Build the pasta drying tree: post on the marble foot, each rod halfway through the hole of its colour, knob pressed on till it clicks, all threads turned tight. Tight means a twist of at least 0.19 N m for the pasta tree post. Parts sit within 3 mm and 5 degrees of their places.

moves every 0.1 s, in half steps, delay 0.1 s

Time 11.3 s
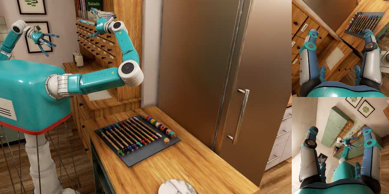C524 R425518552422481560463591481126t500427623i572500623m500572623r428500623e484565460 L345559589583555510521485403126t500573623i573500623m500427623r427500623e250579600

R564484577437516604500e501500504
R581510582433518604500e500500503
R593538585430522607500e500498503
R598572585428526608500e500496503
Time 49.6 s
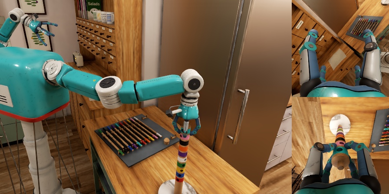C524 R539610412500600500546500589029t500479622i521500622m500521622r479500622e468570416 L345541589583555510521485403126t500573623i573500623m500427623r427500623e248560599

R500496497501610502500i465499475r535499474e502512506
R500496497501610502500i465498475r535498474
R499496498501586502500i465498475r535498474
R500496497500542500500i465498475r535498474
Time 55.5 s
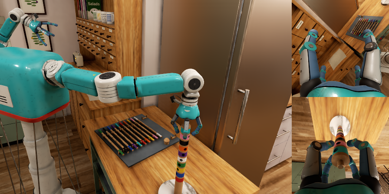C524 R539610412500600500597500478042t500473623i528500623m500528623r472500623e467564416 L345541589583555510521485403126t500573623i573500623m500427623r427500623e248560599

Rt500516492i477500489m500477489r523500488
R502498499t500523486i469500480m500469480r531500480
Rt500525485i466500478m500467478r533500478
Rt500529481i461500471m500463472r537500472
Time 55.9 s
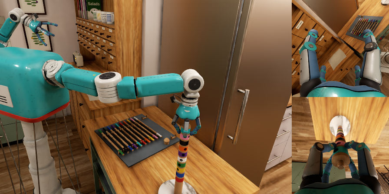C524 R539610412500600500597500478030t500479622i523500622m500522622r479500622e468564416 L345541589583555510521485403126t500573623i573500623m500427623r427500623e248560599

Rt500530480i460500469m500462470r538500470
Rt500530479i460500467m500461469r538500469
hold
Rt500529480i460500468r538500470
R502494499500524500500
R502494499500568500500e500504500
R502494499501600502500
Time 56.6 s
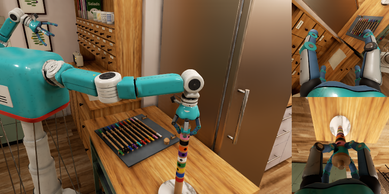C524 R539610412500600500594500465029t500479622i522500622m500522622r480500621e467565415 L345541589583555510521485403126t500573623i573500623m500427623r427500623e248560599

R500494500501610502500
R500494500501612502500
R502494499500612500500e503504500
R502494499501612502500
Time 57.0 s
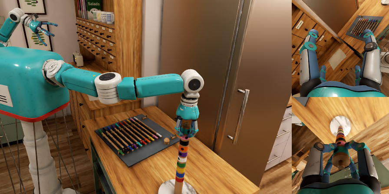C524 R539610412500600501539501408029t500479622i522500622m500522621r480500621e467565415 L345541589583555510521485403126t500573623i573500623m500427623r427500623e248560599

R500496500501612502500
R499496498501612502500
R500494497501612502500
R500494497501612502500e501506502
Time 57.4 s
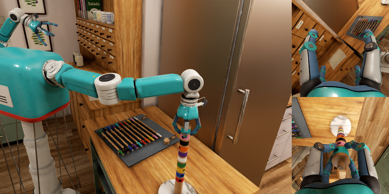C524 R539610412500600500459501409029t500479622i522500622m500522621r480500621e467566415 L345541589583555510521485403126t500573623i573500623m500427623r427500623e249560599

R500496497501612502500
R499496498501612502500
R499494498501612502500
R500494497501612502500
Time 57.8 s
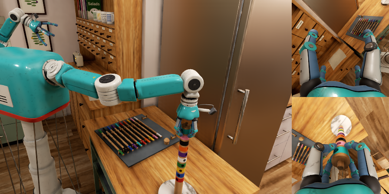C524 R539610412500600500405500468029t500480622i522500622m500522622r480500621e468567415 L345541589583555510521485403126t500573623i573500623m500427623r427500623e248560599

R499494496501612502500e498508501
R498494497501610502500i460500468m501460468
R498494497501612502500
R498494497501612502500
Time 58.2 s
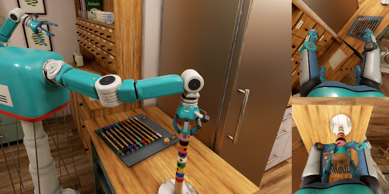C524 R539610412500600500412500547029t500480621i522500621m500522622r480500621e468568416 L345541589583555510521485403126t500573623i573500623m500427623r427500623e248560599

R498494497501612502500
R498494497501612502500
R498494497501612502500e501512502
R498494497501610502500t500529480i459500467m501460467r538500469
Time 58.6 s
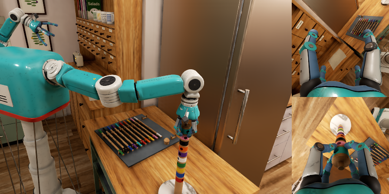C524 R539610412500600500476500597029t500480621i522500622m500522622r480500621e468569416 L345541589583555510521485403126t500573623i573500623m500427623r427500623e248560599

R499494498501610502500
R499494498501610502500
R499494498501610502500m501460467
R499494498501610502500m501460467
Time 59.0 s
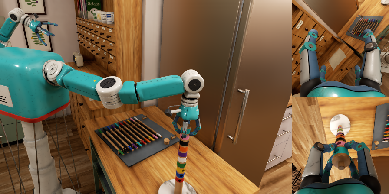C524 R539610412500600500554500584029t500480621i522500622m500522622r480500621e469570417 L345541589583555510521485403126t500573623i573500623m500427623r427500623e248560599

R499494498500610500500i459500466m501460467
R499494498500586500500m501460467e501510502
R499494498500542500500m501460467
R500494500500512500500m502460467
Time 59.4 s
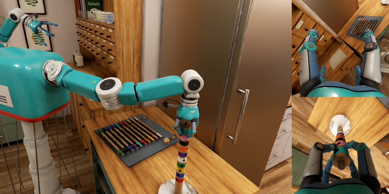C524 R539610412500600500594500534029t500480621i522500622m500522622r480500621e469571417 L345541589583555510521485403126t500573623i573500623m500427623r427500623e248560599

Rm502460467
Rm502460467
Rt500516492i475500487m501476487r523500488
Rt500501500i499500500m500499500r501500500
Rt500499500i501500500m500501500r499500500
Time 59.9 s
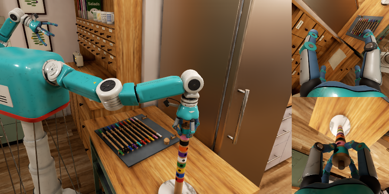C524 R539610412500600500596500528030t500479622i523500622m500522622r480500622e469572417 L345541589583555510521485403126t500573623i573500623m500427623r427500623e248560599

Rt500498500i502500500m500502500r498500500
Rt500497499i502500499m500503499r497500499
Rt500492500i507500500m500507500r491500500
Rt500490501i508500501m500508501r491500501
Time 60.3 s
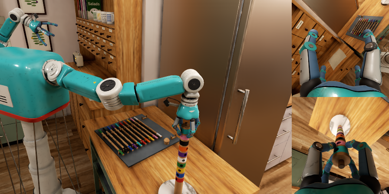C524 R539610412500600500596500529038t500474622i527500622m500526622r475500622e469571417 L345541589583555510521485403126t500573623i573500623m500427623r427500623e248560599

Rt500493501i506500501r492500501
hold
hold
Ri501500500m500501500
Rt500499500m500501500
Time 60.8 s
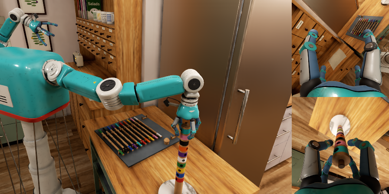C524 R539610412500600500596500529052t500467623i533500623m500533623r468500623e469571417 L345541589583555510521485403126t500573623i573500623m500427623r427500623e248560599

Rr499500500
hold
R499498498500476500500
R499498498500432500500
R500498500499400498500
R500498500499392498500
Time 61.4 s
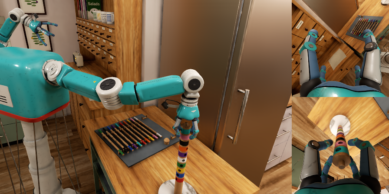C524 R539610412500600500575500567053t500467623i533500623m500533623r467500623e469570417 L345541589583555510521485403126t500573623i573500623m500427623r427500623e248560599

R500498500499390498500
R500498500500390497500
R499498498499390498500
R499498498499390498500
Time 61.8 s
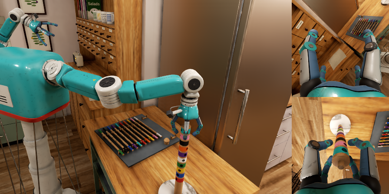C524 R539610412500600500513500599053t500467623i533500623m500533623r467500623e468569416 L345541589583555510521485403126t500573623i573500623m500427623r427500623e248560599

R500496500499390498500e503502500
R500498500500390500500
R500498500500388500500
R500498500500388497500
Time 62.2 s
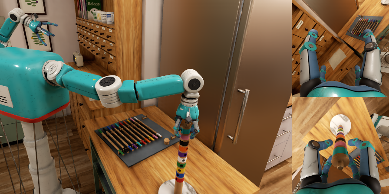C524 R539610412500600500428500569053t500467623i533500623m500533623r467500623e468568416 L345541589583555510521485403126t500573623i573500623m500427623r427500623e249560599

R499498498500390497500
R499498498499390498500
R500498500499390498500
R500498500499390498500
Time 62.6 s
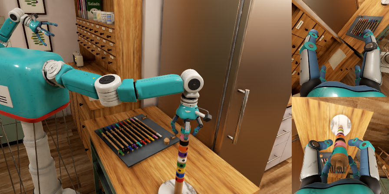C524 R539610412500600500400500494053t500467623i533500623m500533623r467500623e468567416 L345541589583555510521485403126t500573623i573500623m500427623r427500623e249560599

R500498500500390497500
R499496498500390497500
R499496498499390498500
R500498500499390498500
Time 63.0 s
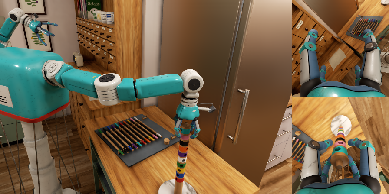C524 R539610412501600500429501430053t500467623i533500623m500533623r467500623e467566415 L345541589583555510521485403126t500573623i573500623m500427623r427500623e249560599

R500498500499390498500e504506502
R500498500499390498500
R499498498500390500500
R500498497500388500500
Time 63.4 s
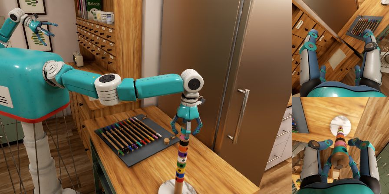C524 R539610412500600500514500401053t500467623i533500623m500533623r467500623e468566416 L345541589583555510521485403126t500573623i573500623m500427623r427500623e249561599

R499498498500390497500
R500498500500390497500
R499498498499390498500
R500498500499390498500
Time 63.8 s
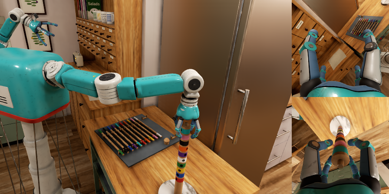C524 R539610412500600500582500443053t500467623i533500623m500533623r467500623e468565416 L345541589583555510521485403126t500573623i573500623m500427623r427500623e249561599

R500498500500414500500
R500498500500458500500
R500498500500488500500
hold
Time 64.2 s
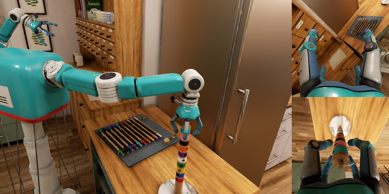C524 R539610412500600500598501479053t500467623i533500623m500533623r467500623e468565416 L345541589583555510521485403126t500573623i573500623m500427623r427500623e249561599

hold
Rt500503500i496500500m500496500r503500500
Rt500511500i488500500m500488500r511500500
R500496500t500511500
Rt500506500i495500500m500495500r506500500
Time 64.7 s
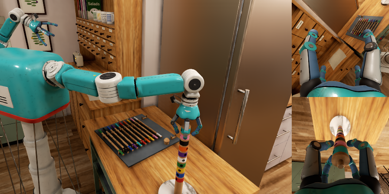C524 R539610412499600500598501479037t500475623i525500623m500525623r474500623e468565416 L345541589583555510521485403126t500573623i573500623m500427623r427500623e249561599

Rt500510496i484500493m500484493r515500494
Rt500523487i467500479m500467479r532500480
Rt500526484i464500475m500464475r535500476
Rt500524486i466500478m500467478r533500479
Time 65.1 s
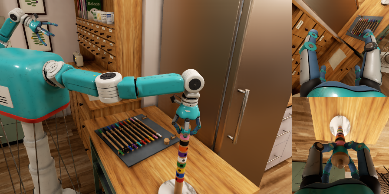C524 R539610412499600500598501479029t500478622i521500622m500521622r479500621e468565416 L345541589583555510521485403126t500573623i573500623m500427623r427500623e249561599

Rr532500479
Rt500524486i466500477m500467478
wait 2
R499496498500508500500
R499496498500546500500
R499496498500586500500
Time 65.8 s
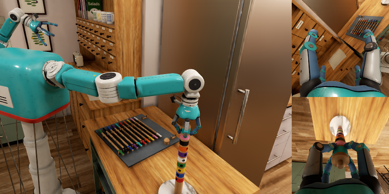C524 R539610412500600500596501472029t500478622i521500622m500521622r479500621e468565416 L345541589583555510521485403126t500573623i573500623m500427623r427500623e249561599

R500496500501606502500
R500496500501610502500e504508502
R500496500501612502500
R500496500501610502500
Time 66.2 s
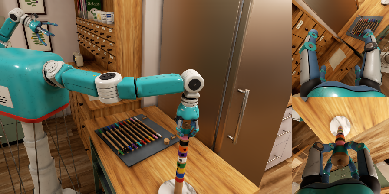C524 R539610412500600500549500413029t500478622i521500622m500521622r479500621e468566416 L345541589583555510521485403126t500573623i573500623m500427623r427500623e249560599

R499496498501610502500t500527483i463500473m500464473r536500474
R500496500501612502500m500464474r535500475
R500496500501612502500t500525485i465500476m500465476r534500477
R500496500501612502500t500527483i463500473m500464473r536500474
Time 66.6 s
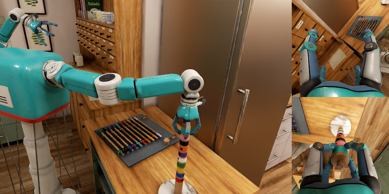C524 R539610412500600500469501405029t500478622i521500622m500521622r479500621e467566415 L345541589583555510521485403126t500573623i573500623m500427623r427500623e249560599

R500496500501610502500t500529480i460500468m500461468r539500469e500506500
R500496500501610502500t500532477i458500463m500458464r542500464
R500496500501612502500
R500496500501612502500i458500464
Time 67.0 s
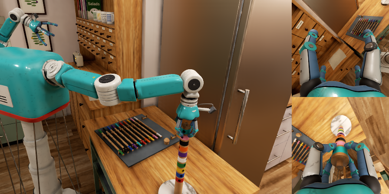C524 R539610412500600500414500449029t500479621i521500622m500521621r479500621e467567415 L345541589583555510521485403126t500573623i573500623m500427623r427500623e248560599

R502496499501610502500r541500465e504510505
R502496499501610502500
R499496498501612502500
R500496497501610502500
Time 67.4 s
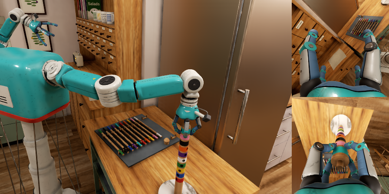C524 R539610412500600500404500529028t500479621i521500621m500521621r479500621e468568416 L345541589583555510521485403126t500573623i573500623m500427623r427500623e249560599

R500496497501610502500
R499496498501612502500
R499496498501610502500
R500496497501610502500e502508503
